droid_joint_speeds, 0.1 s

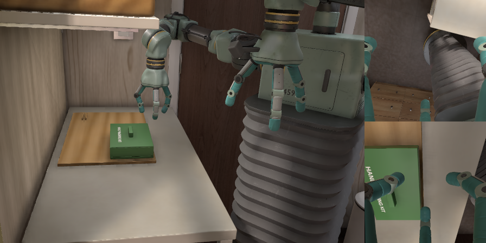R joints 69 109 -71 139 -118 102 73, 213 -457 116, 0 0 -100, -28 96 0, 69, tips 0 -43 147, 37 21 147, -37 21 147. L joints 115 16 -88 93 -107 120 -53, 451 26 294, 0 0 -100, 0 -100 0, 142, tips 0 82 147, 71 -41 147, -71 -41 147. Torso joints 360. Base. Camera 1067 247 488, -78 -53 -34, -58 81 6

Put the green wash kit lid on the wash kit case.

done
